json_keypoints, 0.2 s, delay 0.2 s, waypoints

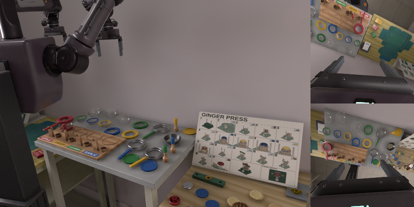R 426 -219 470, 0 0 -100, 0 -100 0, 110. L 565 185 496, 0 0 -100, 0 100 0, 110. Base. Camera -748 -776 636, 91 26 -33, 25 -97 -7
{"right": {"points": [425.8, -219.3, 589.8, 425.7, -154.3, 469.8, 425.7, -284.3, 469.8]}, "left": {"points": [564.9, 184.9, 616.5, 565.5, 249.9, 496.5, 565.4, 119.9, 496.5]}, "base": [0.0, 0.0, 0.000]}

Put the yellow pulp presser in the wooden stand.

{"right": {"points": [427.3, -221.8, 590.2, 427.2, -156.7, 470.2, 427.2, -286.7, 470.2]}, "left": {"points": [565.9, 184.7, 615.8, 566.5, 249.5, 495.7, 566.5, 119.5, 495.9]}, "base": [0.0, 0.2, 0.000]}
